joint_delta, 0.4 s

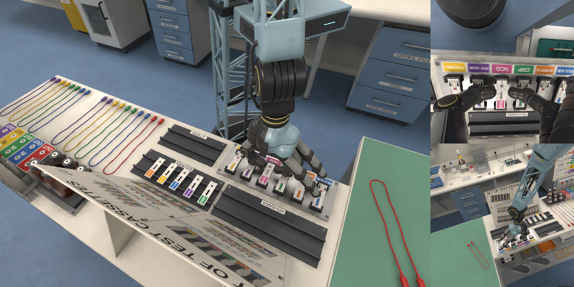R joints 46 36 15 123 -16 21 -56, 521 -282 25, 5 3 -100, 80 60 6, 21, tips 0 -23 158, 30 124 157, 0 21 160, -30 124 157. Torso joints 524. Camera 818 -538 565, -62 22 -75, 40 92 -5

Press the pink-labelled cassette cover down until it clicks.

R503502512482508514497501t500501500i500500500m500500500r500500501
